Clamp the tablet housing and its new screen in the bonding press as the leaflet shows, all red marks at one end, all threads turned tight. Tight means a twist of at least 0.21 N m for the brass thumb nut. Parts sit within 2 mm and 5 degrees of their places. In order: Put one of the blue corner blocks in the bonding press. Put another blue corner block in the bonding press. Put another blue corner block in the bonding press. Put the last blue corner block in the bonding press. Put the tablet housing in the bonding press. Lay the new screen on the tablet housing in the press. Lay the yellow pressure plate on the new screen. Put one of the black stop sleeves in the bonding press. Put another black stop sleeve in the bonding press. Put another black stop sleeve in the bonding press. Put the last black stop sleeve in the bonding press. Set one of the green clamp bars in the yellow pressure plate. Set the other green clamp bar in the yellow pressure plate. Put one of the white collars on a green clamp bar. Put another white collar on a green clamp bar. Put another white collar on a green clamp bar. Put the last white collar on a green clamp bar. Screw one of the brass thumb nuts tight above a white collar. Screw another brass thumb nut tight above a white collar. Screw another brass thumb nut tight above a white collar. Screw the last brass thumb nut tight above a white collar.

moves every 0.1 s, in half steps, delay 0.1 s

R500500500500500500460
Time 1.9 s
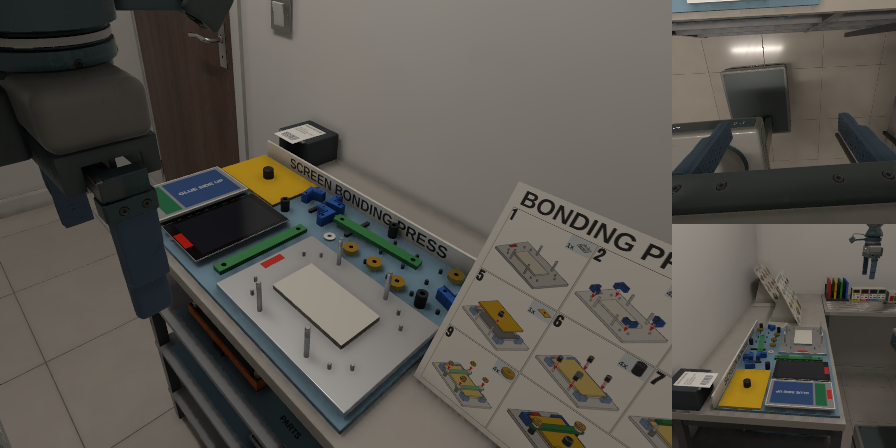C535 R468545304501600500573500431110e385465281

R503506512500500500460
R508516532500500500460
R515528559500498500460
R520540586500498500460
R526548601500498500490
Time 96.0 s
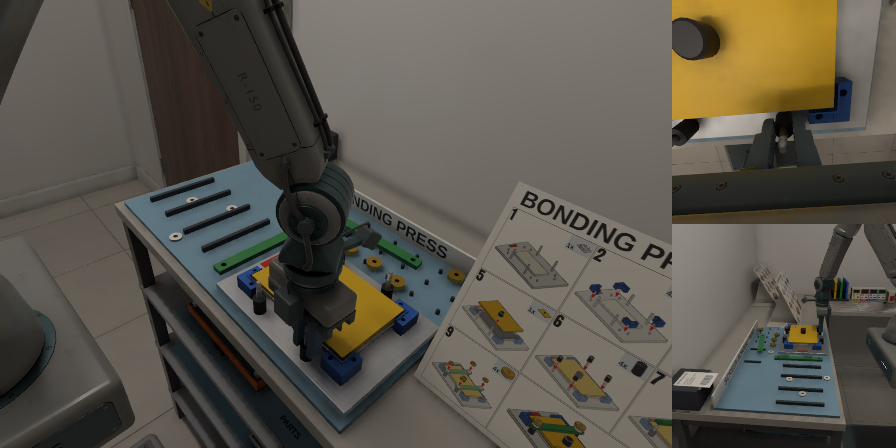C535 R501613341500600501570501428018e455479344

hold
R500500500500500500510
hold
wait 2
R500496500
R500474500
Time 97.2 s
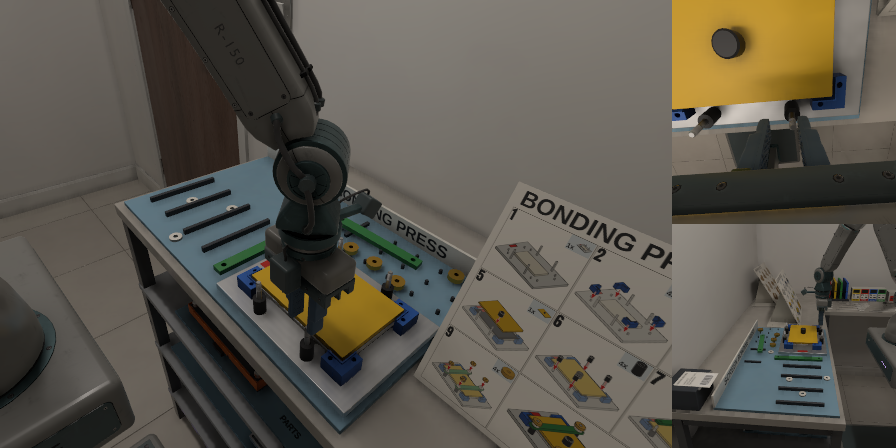C535 R499601344500600501570501428028e444473342

R446506607
R444514613
R443524612
R444532611500500500500e479520564
R446538607e478528571
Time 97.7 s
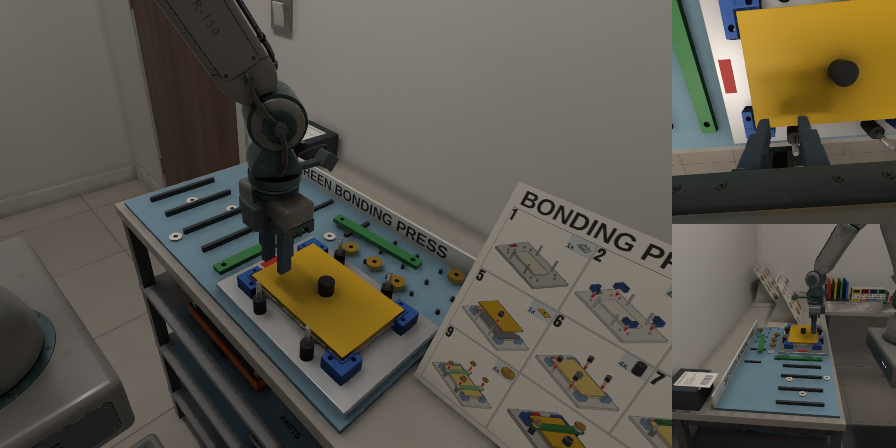C535 R485602373501600500570500429028e435474352

R450542603
R461538581
R475530553
R486516525
hold
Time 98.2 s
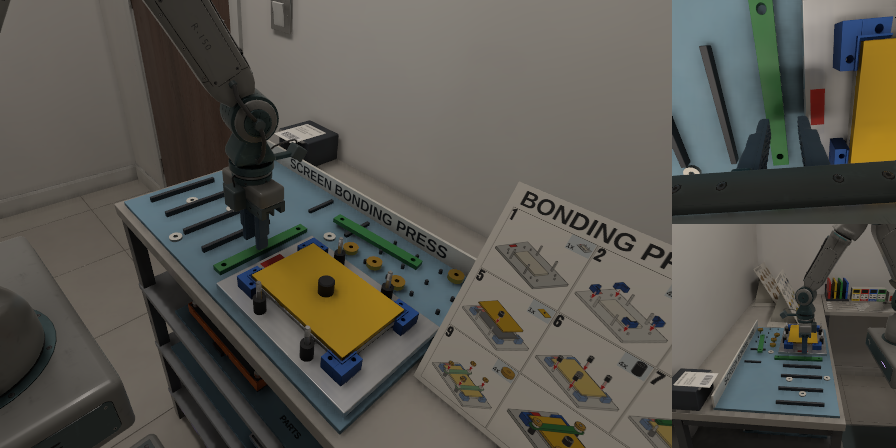C535 R474613397501600500570499429028e432481369

R500500500
hold
R500502500500500500505
R499514502
R498528503501498498500
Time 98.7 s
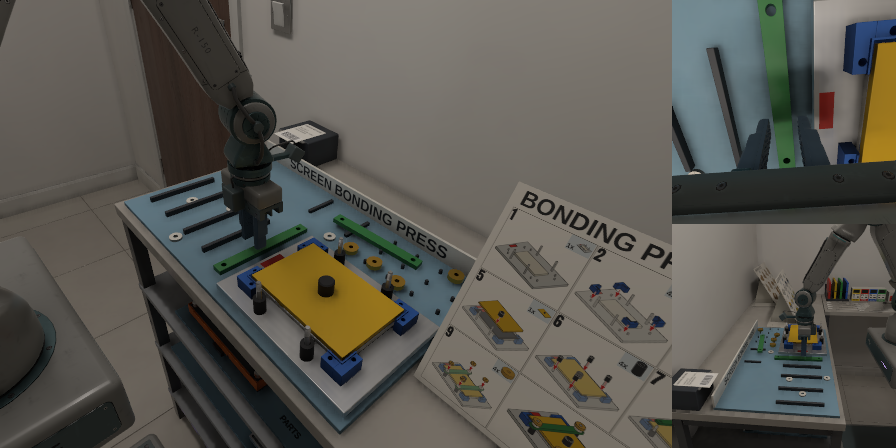C535 R473613398501600500570500429028e432482370

R500532503
R500528500
R501516498
hold
hold
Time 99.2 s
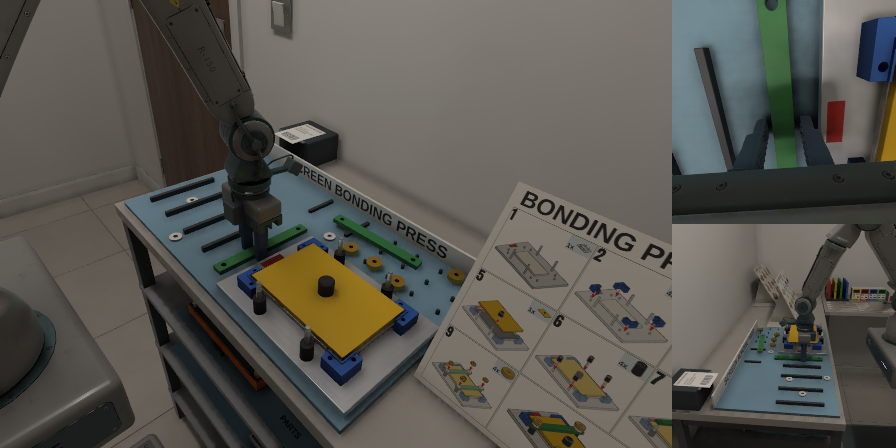C535 R473620398501600501571500429033e435485373

hold
R499500502500500500467
hold
R500500500
hold
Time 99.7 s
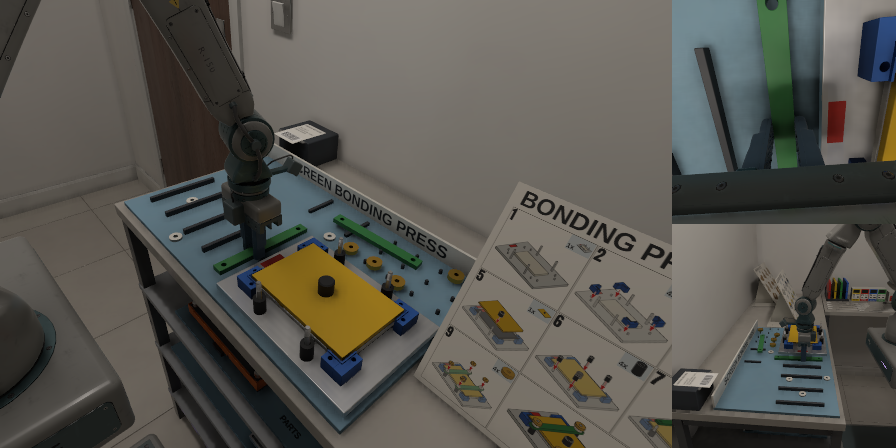C535 R473620398501600501571500429021e435485373

R501488498
R501470498
R508452489
R523440470
R539440449
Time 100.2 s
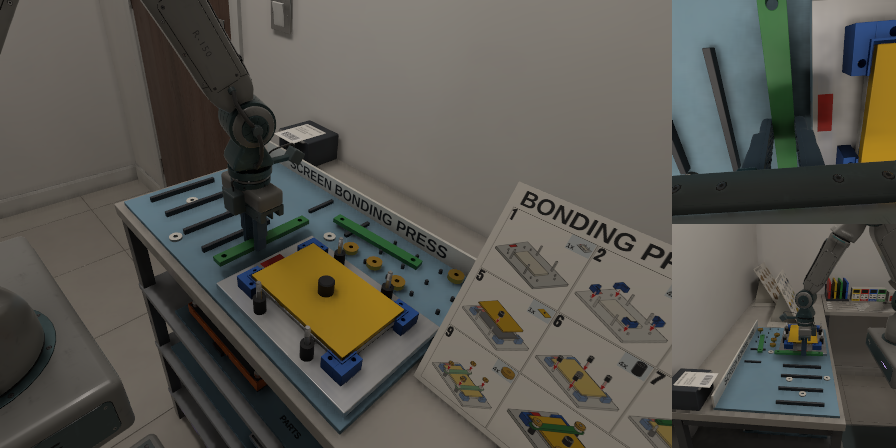C535 R474613396501600501571500430021e433482370

R553446430499502502500
R561454423
R561460423
R552470431
R539484449
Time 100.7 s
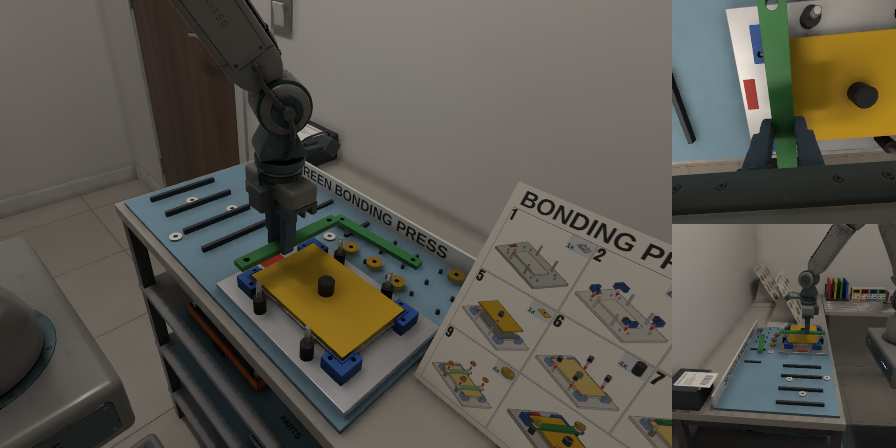C535 R489600377501600500570500429021e435475355

R526494469498502499500
hold
R501500498
hold
R500500500
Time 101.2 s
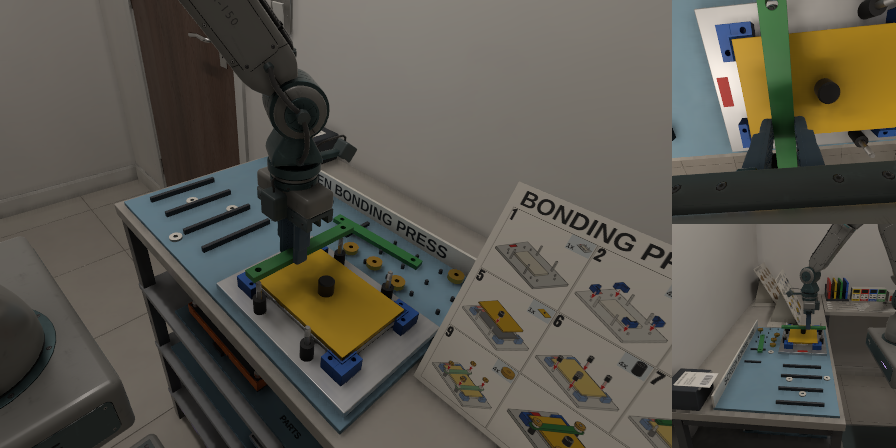C535 R493598371501600500570499428021e437474352

R500506500
R499518502502498501500
R499524502
R500522500
R499520502
R500526500
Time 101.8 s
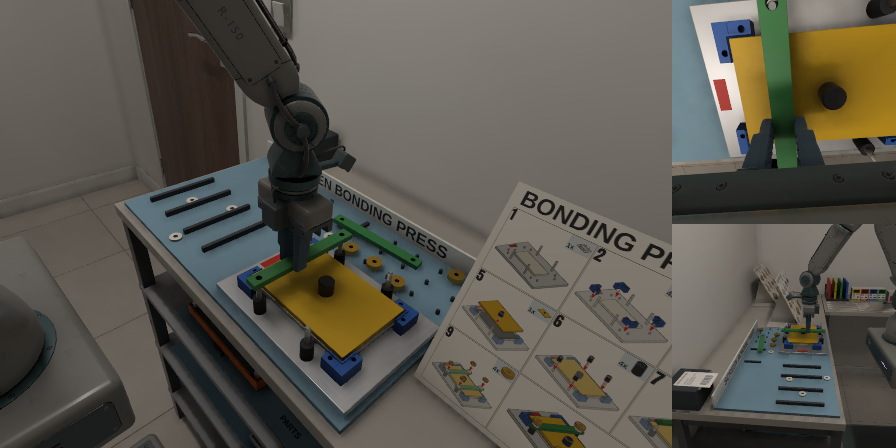C535 R493603372500600500570500429021e440476354

R500522500
R500510500
hold
hold
hold
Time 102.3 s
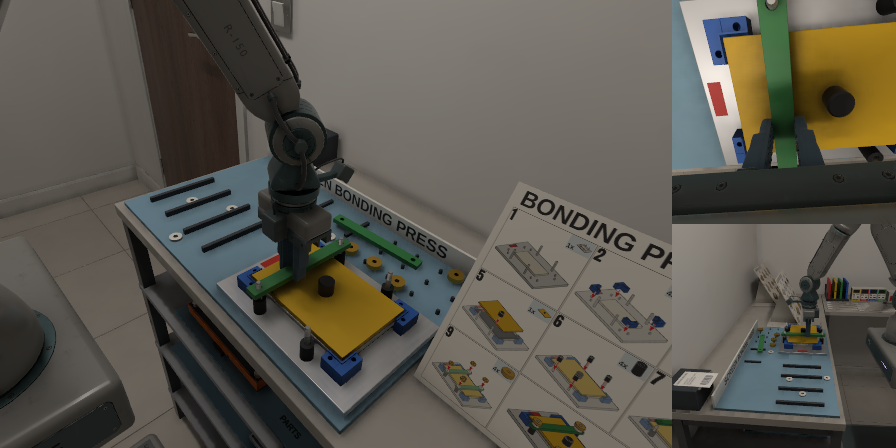C535 R493607372500600500570500429021e442478356

R500506500
R500512500498500499500
R500514500
R500512500
hold
hold
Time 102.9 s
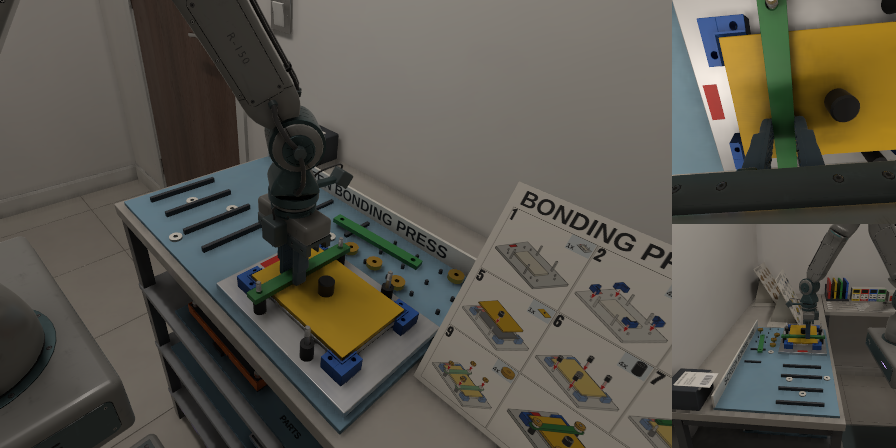C535 R493610372501600500570499429021e444479357

R500502500
hold
R498502499499500502512
hold
R500502500
hold
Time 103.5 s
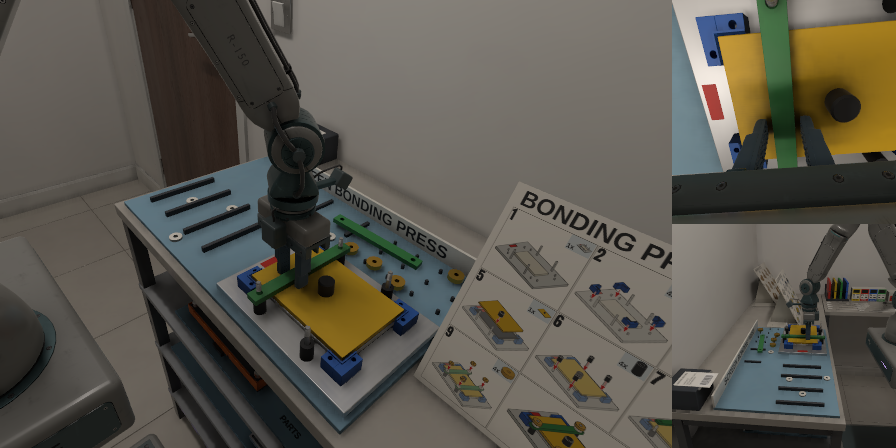C535 R493610372501600500570499429033e444479357

R500496500500502500500
R503480502500504500500e483492500
R508462509500510500500e474488498
R525456534502532501500
R545460559502558501500
